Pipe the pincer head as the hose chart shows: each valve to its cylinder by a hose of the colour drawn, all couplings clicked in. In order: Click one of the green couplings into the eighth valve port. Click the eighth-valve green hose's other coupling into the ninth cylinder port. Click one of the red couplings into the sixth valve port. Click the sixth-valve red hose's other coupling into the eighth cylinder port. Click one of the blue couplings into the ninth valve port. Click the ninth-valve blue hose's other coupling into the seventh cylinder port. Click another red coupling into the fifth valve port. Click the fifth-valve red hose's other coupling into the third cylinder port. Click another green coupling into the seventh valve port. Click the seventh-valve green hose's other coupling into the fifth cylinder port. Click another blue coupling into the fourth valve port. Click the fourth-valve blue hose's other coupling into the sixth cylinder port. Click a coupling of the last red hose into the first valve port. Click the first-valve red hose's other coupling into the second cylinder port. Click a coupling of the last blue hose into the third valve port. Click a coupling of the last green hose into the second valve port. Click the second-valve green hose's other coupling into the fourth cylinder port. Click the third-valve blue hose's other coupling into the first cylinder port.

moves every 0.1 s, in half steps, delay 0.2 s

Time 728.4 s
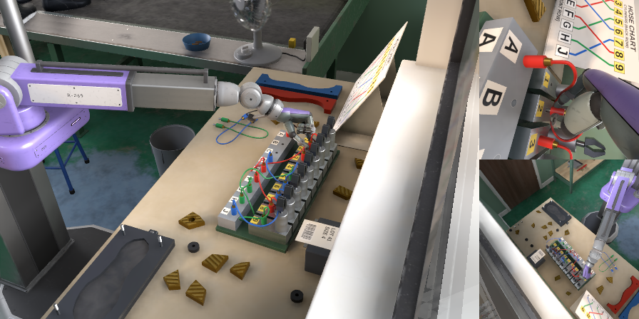C538 R539725557541572443583497556000t512538622i516560622m507532570r492529564l482531557e472685567

R499510494
hold
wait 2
R499510496
hold
R501508496500500500500
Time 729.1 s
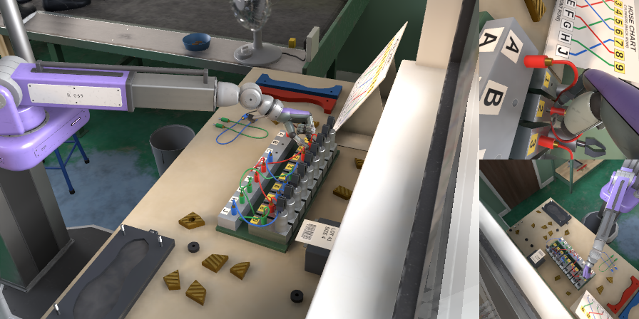C538 R539725557541572443583497556000t512538622i516560622m507532570r492529564l482531557e472685567

R501508496
hold
hold
R500504498
R498500498t505519492i503481494
R498498498502500502500t504513495i502486496m500500504r500500502l501500502
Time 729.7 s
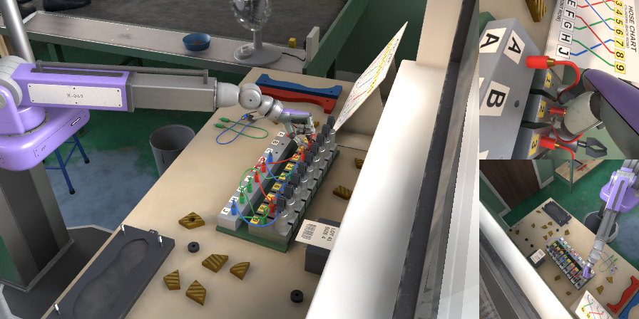C538 R539725557541571443583496556000t512538622i516560622m507532570r492529564l482531557e472685567

Rt504502498i501497499m499502509r500500503l501500507
R499496494505500505500t503494500i499504501m499504515r499501509l500500511
R499492494508498508500t503494500i499505501m499504513l500501511
R500484492516498515500t502494501i499505501
R500478492523496519500t501497500r500501503l500502505
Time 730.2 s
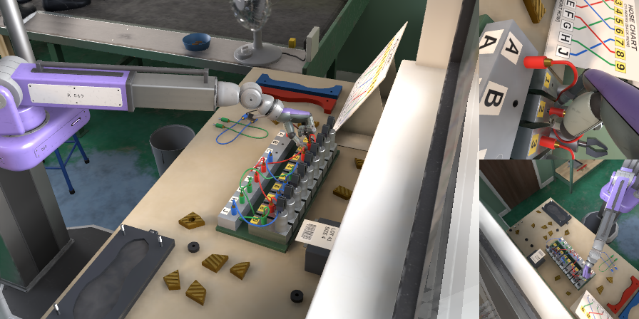C538 R539725557538576447583498556003t515532622i516564622m506536585r492530574l482531567e473683566

R502472491528496522500t500499500i500501500r500501503l500501502
R502474491528496522500t500504500i500498500r500501503l500501503
R501480494520496516500t500502500i500499500
R499488494512498509500t501506498i501494499m500499498r500500499l501500500
R498492498505498505500t500501500i500501500m500499500r499500500l501500500
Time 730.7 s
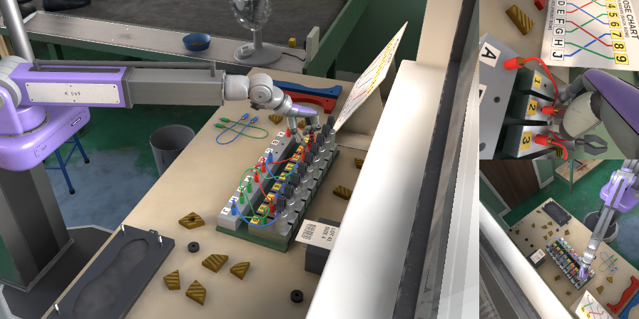C538 R539721556526589463581500558003t515532622i515564622m506537587r491531578l481532570e480673556

Rt499501501i500498500m501500500r499500500
Rt500503499i501496499m501500500r500500499
R498498498t501510496i502489497m500498496r501499496l501499497
Rt500501500i500503500m499500500r501500500l501501501
Rt499496501i498510501r500500501
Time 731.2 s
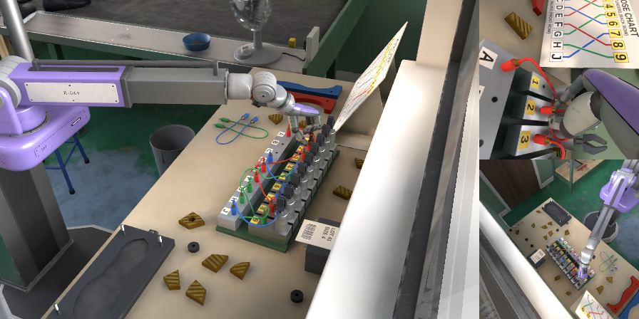C538 R539720556525591466581501559000t516537621i517559621m507536586r491531577l482532570e481672555

Rt500502500i500502501m500501501r499500500l500501501
Rt501511496i501491499m501499496r500499496l501499497
Rt502516493i502484496
Rt502514494i502486496m500498496r500499496l502499496
Rt500510497i501491497m500498496r500499496l502500496
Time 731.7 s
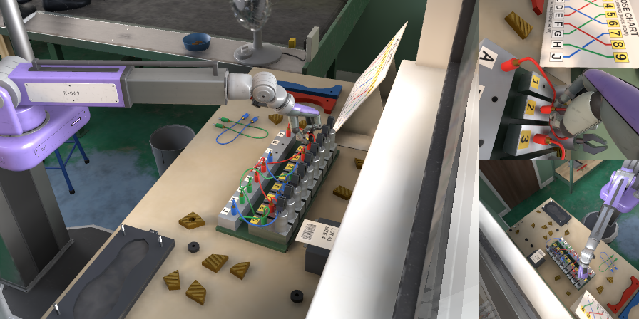C538 R539720556525591466581501559000t516541619i516559622m507535583r492530575l482531567e481672555

Rt500505500i501496499m500498496r500499496l502500496
Rm500499496r500499496l501500496
Rm500499496r500499496l501499496
Rm500499496r500499496
Rm500499496r500499496l500500497
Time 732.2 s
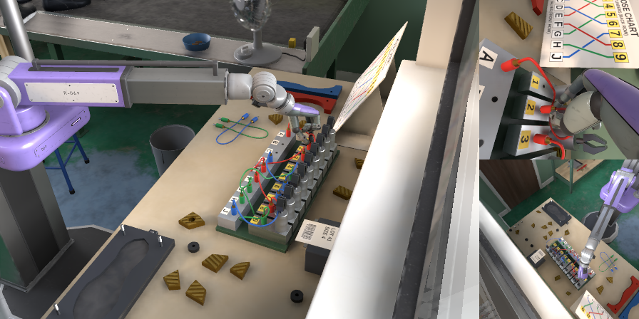C538 R539720556525591466581501559000t516541621i516561622m506534578r492529569l484530560e481672555

Rm500499496r500500496
R500502498m500499496
R499508496m501499496r500500497
R499512496t500506498i500493499m501500496r500500497
R497516497t501508497i501491498
R497520497t502509496i502489497m500500498l501500500
R497522495t503510496i502487497
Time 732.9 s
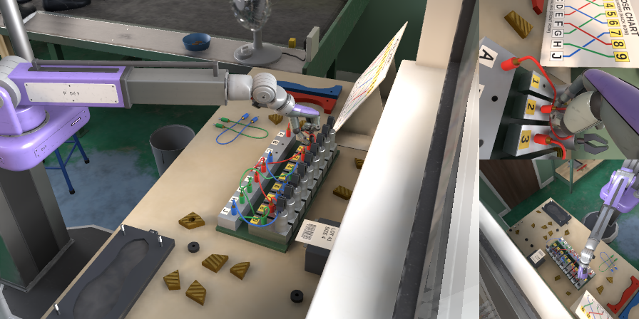C538 R539721555525591466581500559000t514542621i516561622m507533571r492528565l483531557e481673555

R497524495
R497526495t502504499i501493498m500500501r499501499l500500502
Rt501505499m500500504r499501502l500500504
R497520495m500501506r499501503l500500505
Rm500501506r500501503l501500505
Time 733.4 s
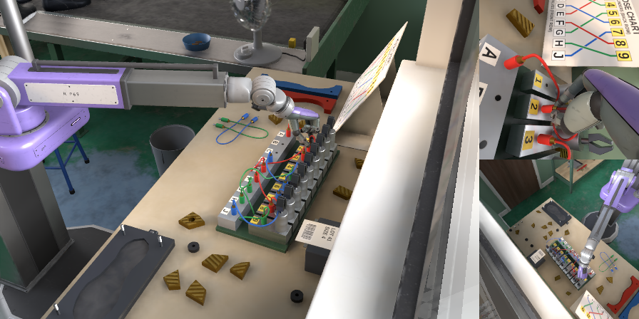C538 R539722555526590466581499559000t514542621i516561622m507533571r492529565l483531557e481675555

hold
R499520496m499500504r500500501l501501503
R499518496
R502510498
R502502500t501504499i501494499
R502500500t500502500i500498500m500500501l500499500
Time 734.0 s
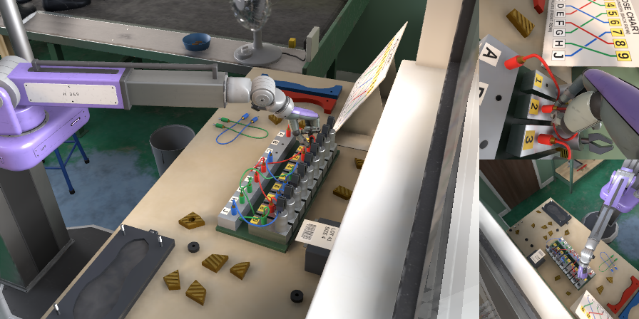C538 R539722555526590466581499559000t514542621i516561622m506533576r492530571l483531563e481675555

Rt500501499i500501500m500500499l500500499
R500498498t500500499i500502500
R498494498t500500499i500502500
R493482506i500502500l500500501
R489470513t499498500i499504501
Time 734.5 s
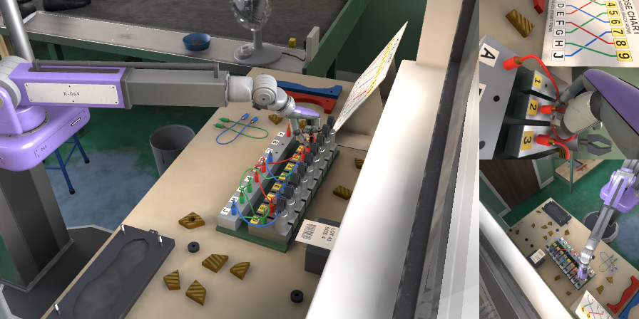C538 R540722555525591466581501559000t514540621i516562622m506533575r492530570l483531562e482674555

R480456521t500490500i499507501m500501503r500501502l500500502
R475448526502502500500t500489501i499505501m500502505r500501503l500501504
R463450537510508500500i500502500m500502505l500502504
R455456545520516499500i500499500r500501503l500502504
R446466551531526499500t501498500m500501503r499501503l500501502
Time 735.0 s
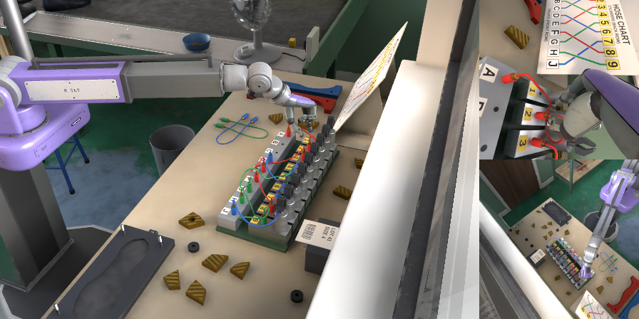C538 R535712562524591468582499557007t514530622i515568623m506535579r492531573l482532565e476665560

R443476554539534499500m500501503l500500502
R442486552543538500500r500500502
R442494552545538500500m500500505r500500502l500500502
R442500552545536498500m500500504
R444506550545536498500l500500503
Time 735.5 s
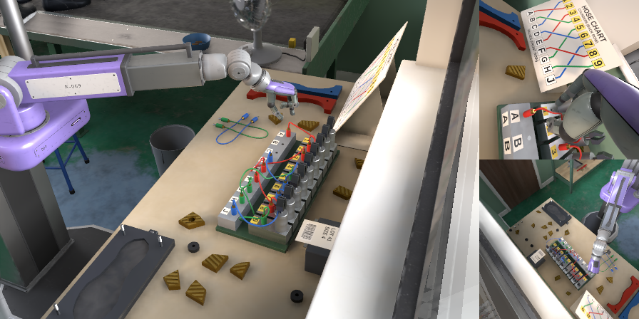C538 R521707576519598493594484529008t515528622i515567623m506536584r491531577l482532568e461663567

R444512550545538500500
R444518550545538500500
R445522547543538500500
R445526547543538500500
R447530547545538500500
